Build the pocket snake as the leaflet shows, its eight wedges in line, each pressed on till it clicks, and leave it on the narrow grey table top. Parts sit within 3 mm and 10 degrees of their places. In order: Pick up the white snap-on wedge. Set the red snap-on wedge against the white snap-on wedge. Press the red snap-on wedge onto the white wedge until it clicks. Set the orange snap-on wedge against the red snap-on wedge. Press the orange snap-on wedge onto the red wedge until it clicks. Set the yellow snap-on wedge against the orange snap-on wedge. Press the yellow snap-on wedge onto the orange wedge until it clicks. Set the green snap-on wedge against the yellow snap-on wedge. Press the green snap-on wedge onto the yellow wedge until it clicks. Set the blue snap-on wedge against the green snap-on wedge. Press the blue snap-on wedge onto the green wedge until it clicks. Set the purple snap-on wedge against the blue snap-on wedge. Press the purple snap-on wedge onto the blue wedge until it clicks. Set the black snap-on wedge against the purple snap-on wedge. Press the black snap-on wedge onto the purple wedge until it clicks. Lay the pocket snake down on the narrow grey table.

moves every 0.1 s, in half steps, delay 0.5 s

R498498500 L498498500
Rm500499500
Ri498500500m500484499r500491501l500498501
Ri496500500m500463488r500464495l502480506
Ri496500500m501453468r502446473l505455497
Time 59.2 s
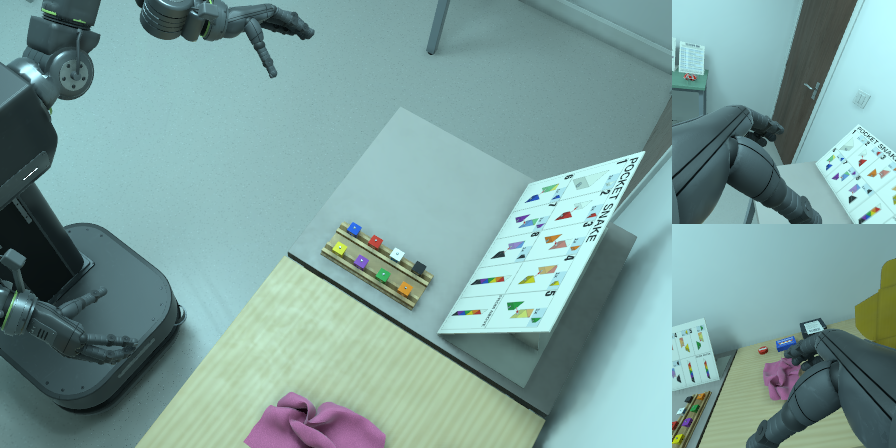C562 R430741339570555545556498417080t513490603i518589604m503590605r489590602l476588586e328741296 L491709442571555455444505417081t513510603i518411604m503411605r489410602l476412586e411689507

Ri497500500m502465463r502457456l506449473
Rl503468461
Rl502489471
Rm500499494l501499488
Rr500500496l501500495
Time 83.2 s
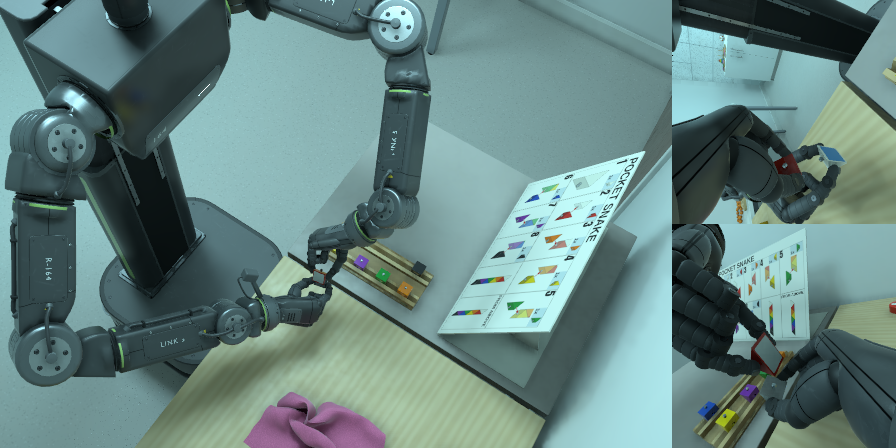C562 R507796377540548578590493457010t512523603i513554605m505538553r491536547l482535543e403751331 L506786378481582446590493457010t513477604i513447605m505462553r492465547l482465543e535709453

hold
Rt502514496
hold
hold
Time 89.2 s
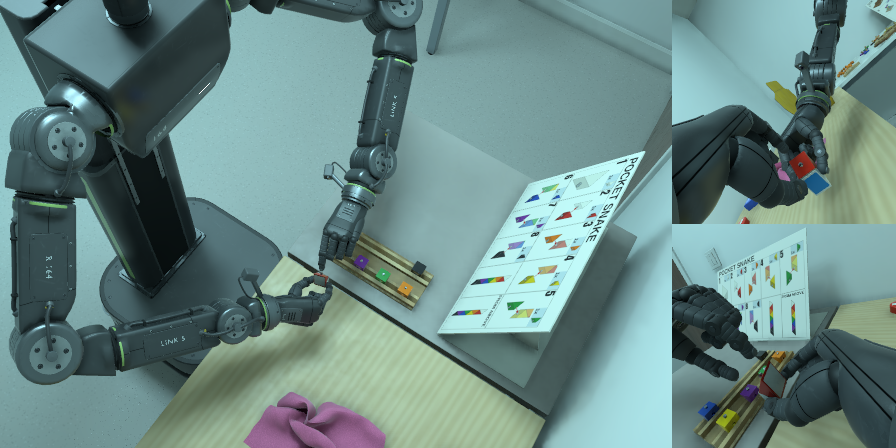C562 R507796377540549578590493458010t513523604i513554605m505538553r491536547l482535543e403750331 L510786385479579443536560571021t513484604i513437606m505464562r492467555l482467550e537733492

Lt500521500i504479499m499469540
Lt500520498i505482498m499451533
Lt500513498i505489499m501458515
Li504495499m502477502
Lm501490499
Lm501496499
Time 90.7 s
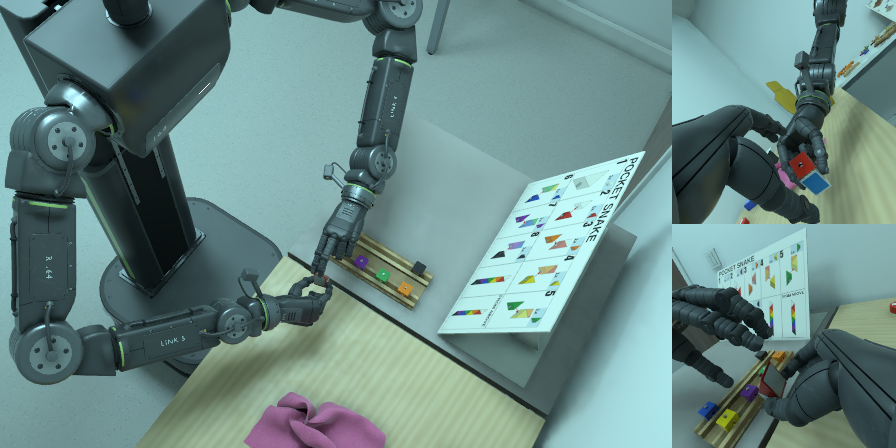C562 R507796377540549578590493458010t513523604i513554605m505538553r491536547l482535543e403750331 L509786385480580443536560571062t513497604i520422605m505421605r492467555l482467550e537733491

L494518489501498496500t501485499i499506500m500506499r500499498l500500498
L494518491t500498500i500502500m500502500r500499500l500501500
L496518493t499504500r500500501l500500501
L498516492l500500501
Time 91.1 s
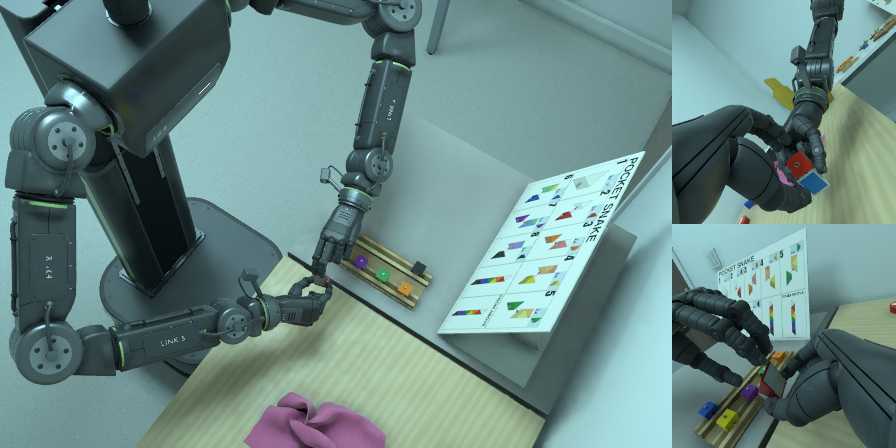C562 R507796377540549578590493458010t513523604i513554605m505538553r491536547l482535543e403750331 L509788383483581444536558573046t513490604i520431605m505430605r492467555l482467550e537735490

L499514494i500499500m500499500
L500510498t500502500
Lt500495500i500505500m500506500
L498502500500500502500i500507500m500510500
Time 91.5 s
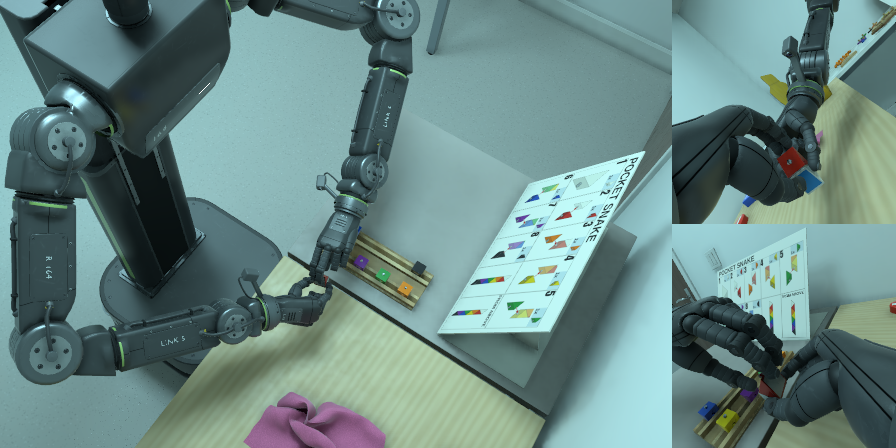C562 R507796377540549578590493458010t513523604i513554605m505538553r491536547l482535543e403750331 L508791381485582444537557573036t513483604i520434605m505434605r492466555l482468550e536738488

L498500500i500505500m500505500
Lt500496500i500506500m500505500
Lt500496500
Lt500496500
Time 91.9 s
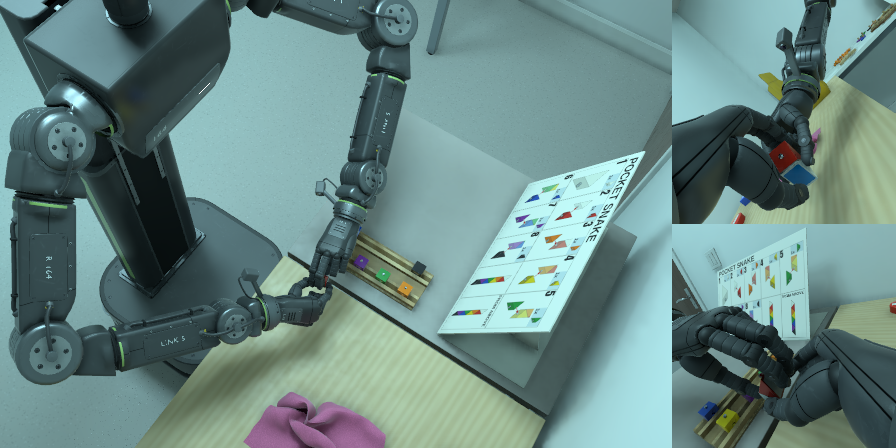C562 R507796377540549578590493457010t513523604i513554605m505538553r491536547l482535543e403750331 L508794380485582444537557573041t512488604i520434605m505433605r492466556l482467550e535739487

L498498502t500496500i500506500m500505500
L498498502500500498500t500496500i500506500m500505500
Lt500496500i500506500m500505500
Lt500496500i500500499m500500499
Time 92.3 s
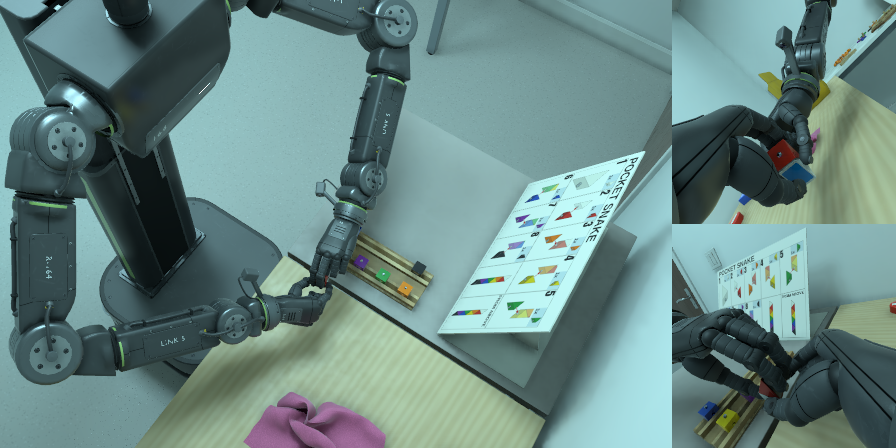C562 R507796377540549578590493458010t513523604i513554605m505538553r491536547l482535543e403750331 L508794380484582444536557573027t512482604i520442606m505442605r492466556l482467550e535739486

Lt500496500
Lt500498499i499505499m500503499
Lt501490497i498511498m500508498r500500498l500500499
Lt502480492i498516495m499513495l501500498
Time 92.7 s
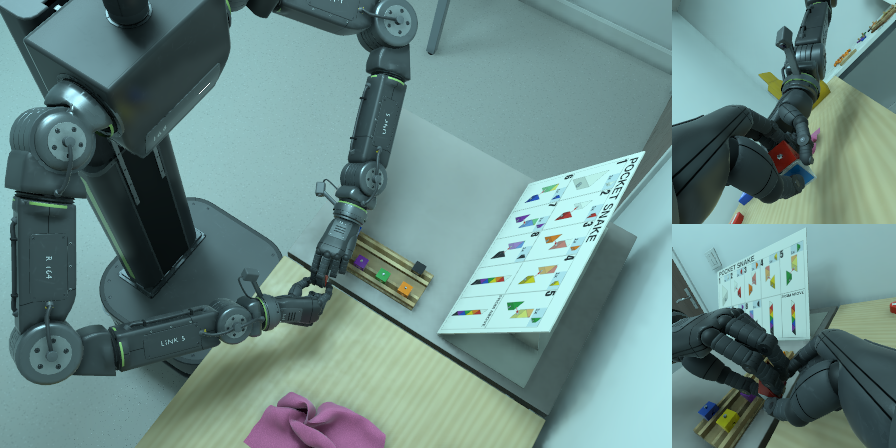C562 R507796377540549578590493458010t513523604i513554605m505538553r491536547l482535543e403750331 L508794380485582444537557573018t513477604i520446606m505446606r492466556l482467550e535739486

Lt503472487i497518493m499515493r500500497
Li497516493l501500498
Lt504472487i497516493r500500498l501500498
Li498517493r500500498l500500498
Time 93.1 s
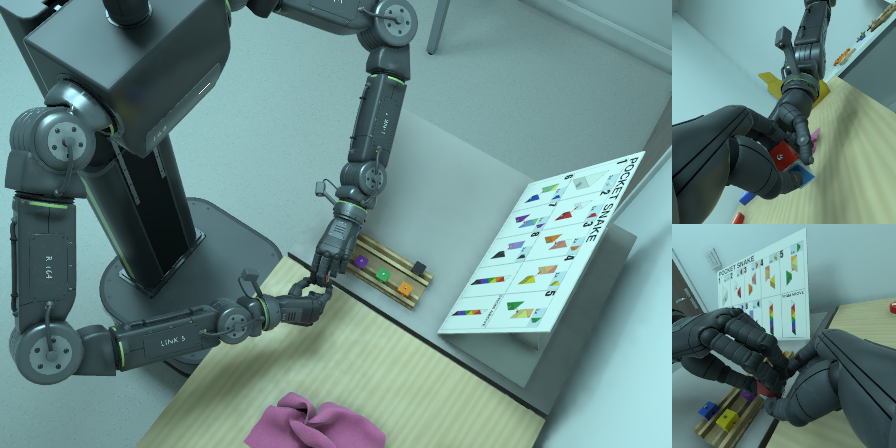C562 R507796377540549577590493458010t513523604i513554605m505538553r491536547l482535543e403750331 L508794380485582444537557573015t513475604i520447606m505447605r492466556l482467550e535739486

Lr500500498l500500498
Lr500500498l500500498
Lt503473487r500500498
Lr500500498l500499498
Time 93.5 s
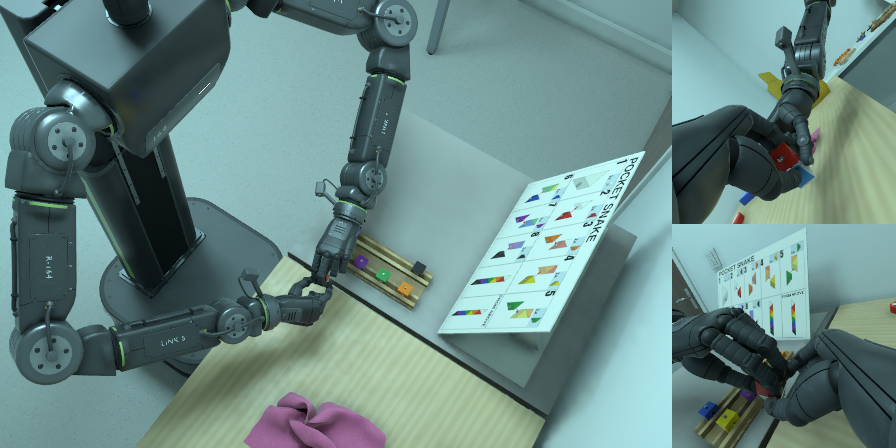C562 R507796377540549577590493457010t513523604i513554605m505538553r491536547l482535543e403750331 L508794380485582444537557573011t513473604i519449605m506449605r492467552l483467547e535739486

Lr500499498
hold
Ll500499499
Lt504473487r499499499
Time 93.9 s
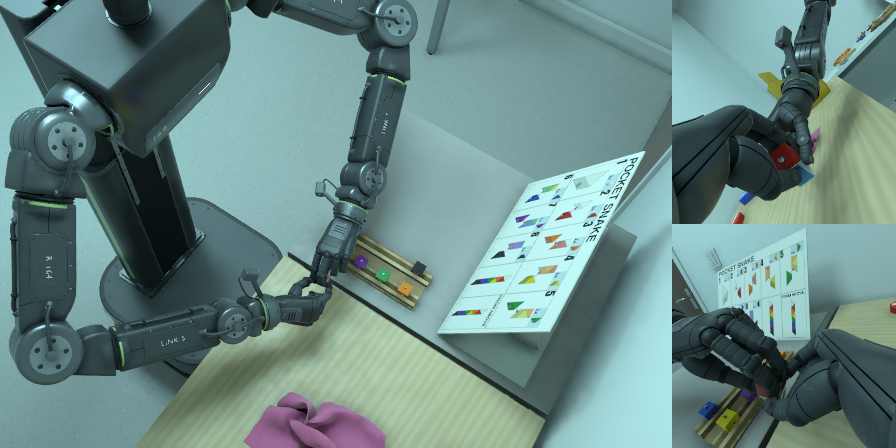C562 R507796377541549577590493457010t513523604i513553605m505538553r491536547l482535543e403750331 L508794380485582444537557573011t513473604i522450605m506449605r492467550l482467545e535739486

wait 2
Lr500499499
hold
Lt502486495i497508497m499507497
Lt499500500i500501500m500501500r500501500
L498498502500502502500t500501500i500499500m500499500
Lt500501500i501499500m500498500
Lt500501500i500498500m500498500
Lt500502500i500498500m500498500
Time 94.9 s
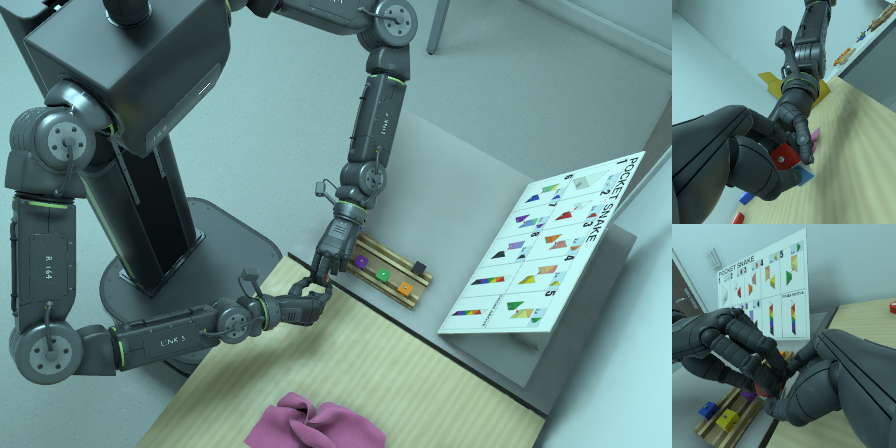C562 R507796377541549577590493457010t513523604i513553605m505538553r491536547l482535543e403750331 L508794380485582444537557574011t513473604i522450605m506449605r492464547l482465543e535739486

L499494504t500508500i499491499m500492500r500500503l500500502
L500486508500500498500t500509501i499487499m500490500r500501503l500501503
L501474514i498491499m500492500r500501506l501502503
L503462524500498498500t500504500i499497500l500501504
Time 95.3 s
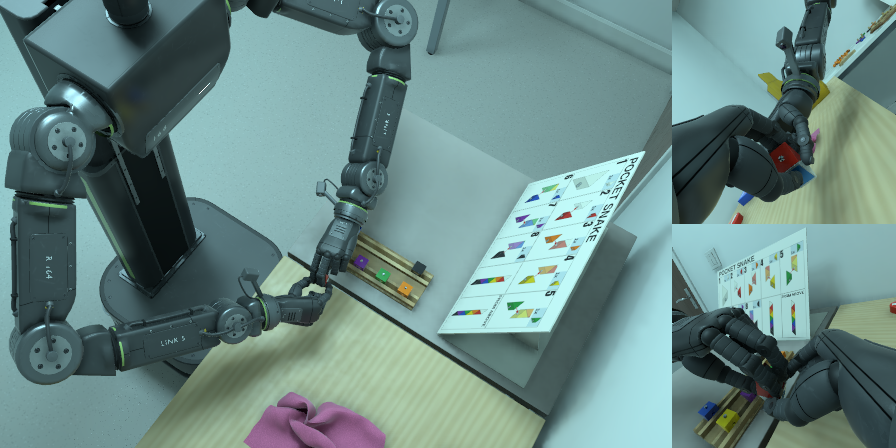C562 R507796377541549577590493457010t513523604i513553605m505538553r491536547l482535543e403750331 L508794380484582445537557573016t513475604i522447606m506446605r492466547l482465543e535739486

L504460528i499501500
L506466527r500500502l500500503
L504478520
Lr500500501
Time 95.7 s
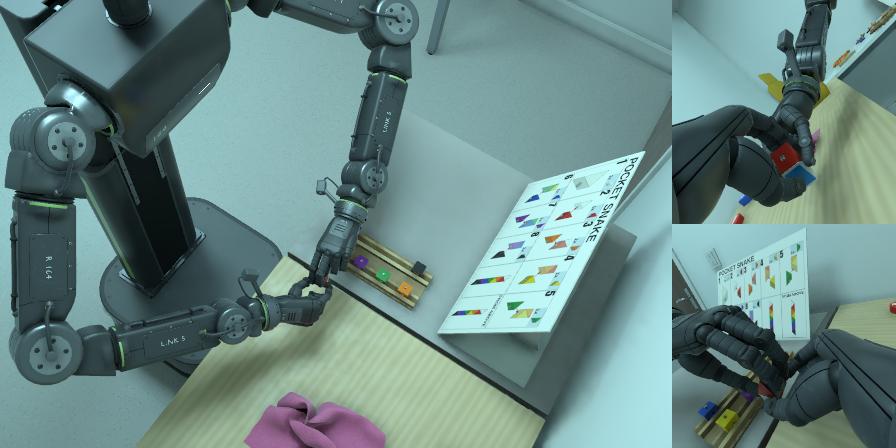C562 R507796377540549578590493457010t513523604i513553605m505538553r491536547l482535543e403750331 L508792381484582445537557573034t513483605i521435605m506437605r492467551l482466546e536737487

Lr500499501
hold
hold
Lt500501501i500499501m499501500
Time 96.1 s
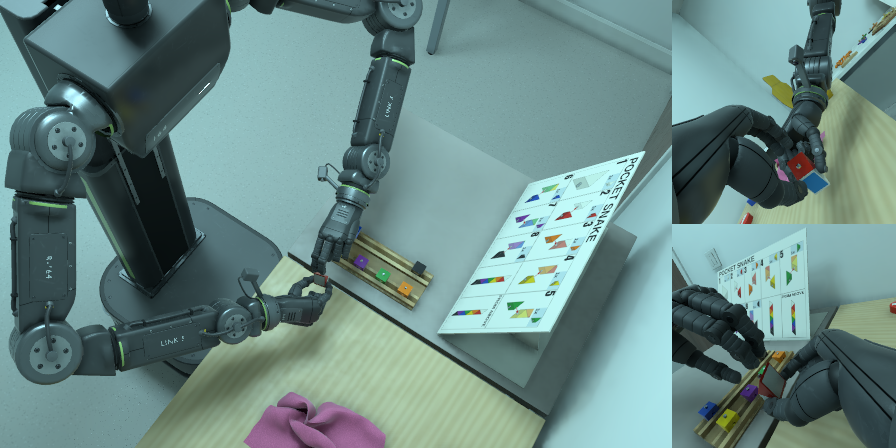C562 R507796377540549578590493458010t513523604i513553605m505538553r491536547l482535543e403750331 L509786385485582444537557574036t513485604i520436605m506436605r492467554l482467549e537732492

Lt500506501i498493501m499509496
Lt500515501i496484501m499521483
Lt500521499i495479499m500525466
Lt500520498i495483498m500517467
Li497490498m500506479
Li497497499m501500490
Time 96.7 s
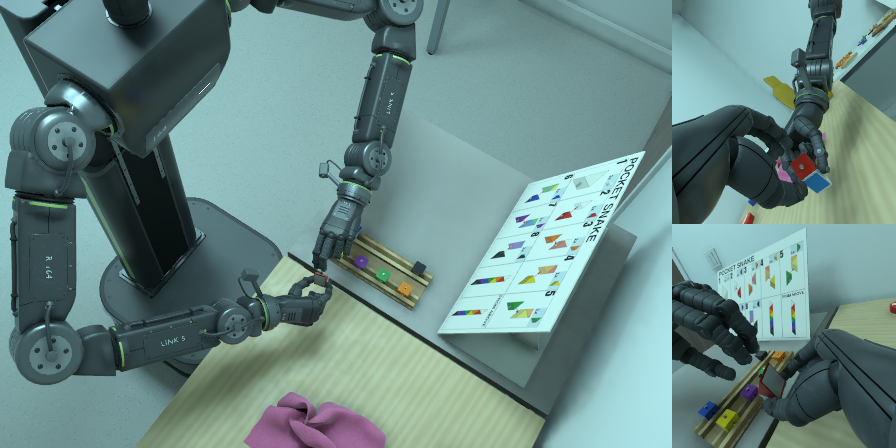C562 R507796377540549578590493458010t513523604i513553605m505538553r491536547l482535543e403750331 L509786385485582444537557574037t512486605i520435606m505437605r492466555l482467550e537732492

Li499499499m500500494
hold
Rt502515495i502487496
Li500499500
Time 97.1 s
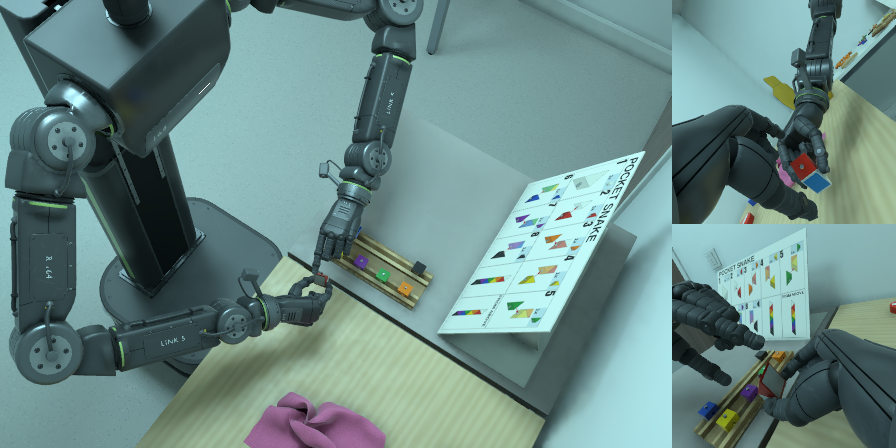C562 R507796377540549578590493458010t513523604i513553605m505538553r491536547l482535543e403750331 L509786385485582444537557574059t512509604i514412604m505463568r492466555l482467550e537732492

hold
hold
hold
L511498502501494504500t500492502i500508502
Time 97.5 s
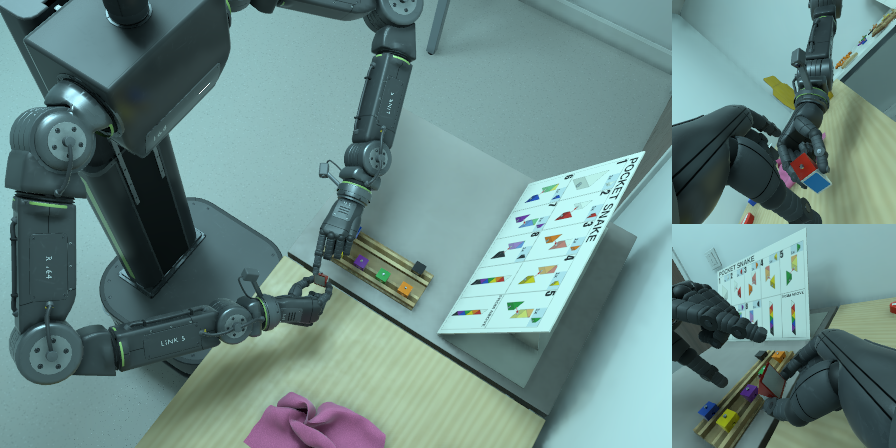C562 R507796377540549578590493458010t513523604i513553605m505538553r491536547l482535543e403750331 L509786385485582444537557574061t512511603i513412604m505463562r492466555l482467550e537732492

L523498503504488507500t500487502i500512502
L549498502508474517500t500485501i500513501
L570498503513462524500t500489500i500512500
L587498504519448533500t500492499i500511499
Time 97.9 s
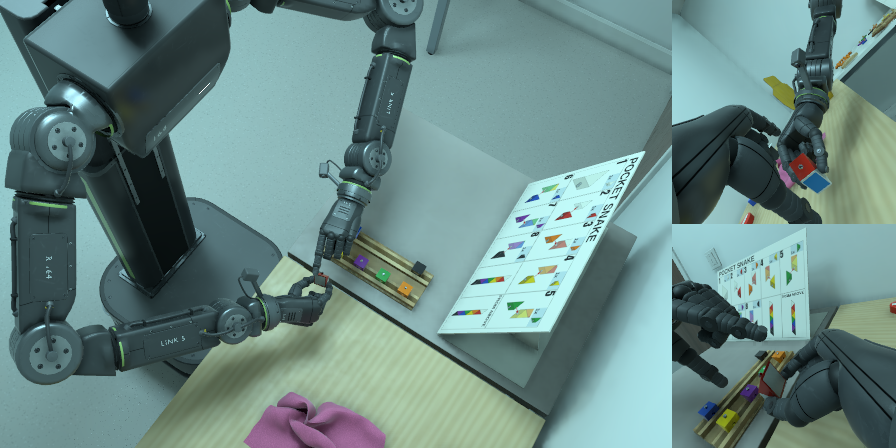C562 R507796377540549578590493458010t513523604i513554606m505538553r491536547l482535543e403750331 L509786385485582444537557574061t512511603i513411604m505463562r492466555l482467550e537732492

L595498504523440538500t500490500i500511500
L599498503523436540500t500496500i500503500
L601500503523434542500t501486499i501512499m500500498r500500499l500500499
L600508501523434540500t500499500i500503500m501500500r500501500l500500501
